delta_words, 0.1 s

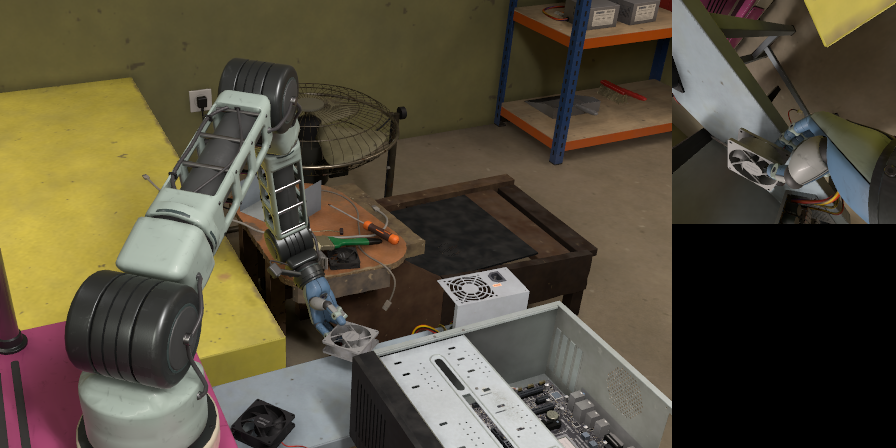R 30 968 1244, 62 -4 -78, 1 100 -5, 19, tips 14 25 104, 20 57 105, 6 56 105, -9 36 47, -18 35 43. Camera 1453, 1 51 86, 100 -2 0

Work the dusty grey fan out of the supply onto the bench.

R left 1 down 4 tipaway 1 tipleft 1 close 15t502524491i498485495m499486495r500500500l500500500
